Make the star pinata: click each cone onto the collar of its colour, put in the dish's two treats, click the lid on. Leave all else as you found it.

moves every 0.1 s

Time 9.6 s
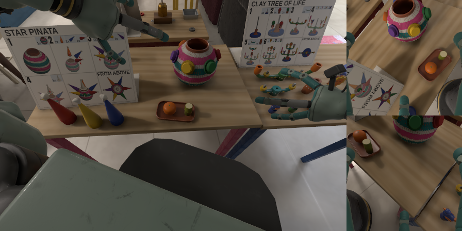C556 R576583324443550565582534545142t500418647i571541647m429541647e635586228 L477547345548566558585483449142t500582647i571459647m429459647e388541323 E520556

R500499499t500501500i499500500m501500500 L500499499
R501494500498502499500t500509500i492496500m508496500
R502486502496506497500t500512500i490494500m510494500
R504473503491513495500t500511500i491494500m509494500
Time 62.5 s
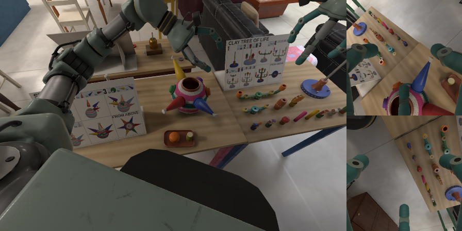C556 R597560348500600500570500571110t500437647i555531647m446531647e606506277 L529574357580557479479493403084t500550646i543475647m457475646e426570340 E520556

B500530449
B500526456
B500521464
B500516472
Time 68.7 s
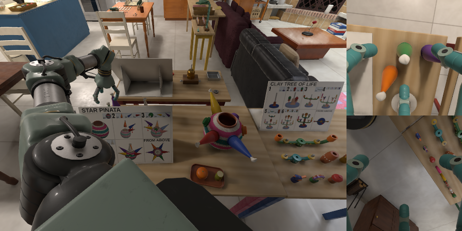C547 R634563299500600499592500538110t500437647i555531647m446531647e615509230 L406631409469595497444485582086t500551646i544474647m456475646e408559343 E543547

hold
hold
L501498498
L502498498
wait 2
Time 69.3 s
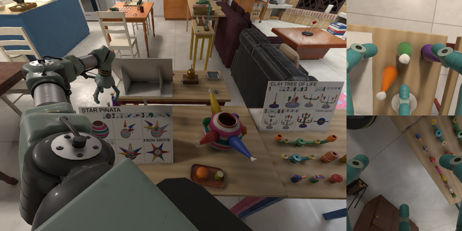C547 R634563299500600499592500538110t500437647i555531647m446531647e615509230 L406631409469595497444485582086t500551646i544474647m456475646e408559343 E543547

hold
hold
L500507498t500495500i496503500m505502500
L500517498
L500531498t500495500i496503500m505502500
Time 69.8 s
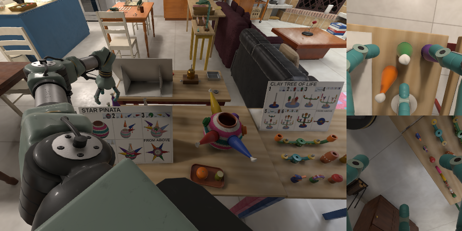C547 R634563299500600499592500538110t500437647i555531647m446531647e615509230 L406634409469595497444485582078t500547646i541477647m460476646e409560343 E543547

L500541498t500495500i496502500m504503500
L500549498t500495500i496502500m504503500
L500552498t500495500i496502500m504503500
L500552498t500495500i496502500m504502500
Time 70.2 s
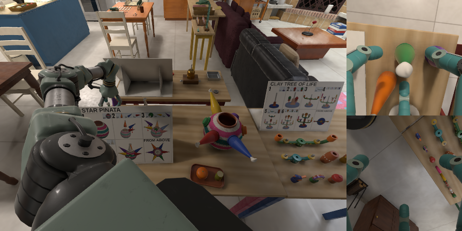C547 R634563299500600499592500538110t500437647i555531647m446531647e615509230 L406649409469595497444485582067t500541646i537479647m464479646e412566345 E543547

L501549498t500495500i496502500m504502500
L500540498t500495500i496503500m504502500
L500530498t500495500i496503500m504502500
L500518498t500495500i496503500m504502500
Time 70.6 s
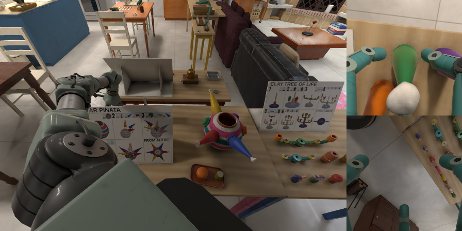C547 R634563298500600499592500538110t500437647i555531647m446531647e615509230 L406661409469595497444485582056t500535646i532482647m468482646e418574346 E543547

Lt500495500i495502500m504502500
Lt500495500i495502500m504502500
Lt500495500i495502500m504502500
Lt500495500i496503500m504502500
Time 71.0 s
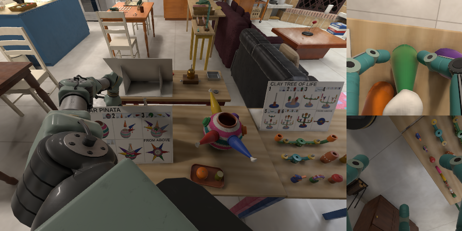C547 R634563298500600499592500538110t500437647i555531647m446531647e615509230 L406663409469595497444485582045t500529646i527484647m473484646e419576346 E543547

Lt500495500i496503500m504502500
Lt500495500i496503500m504503500
Lt500501500i495502500m499500500
Lt500498499i497502499m502502499
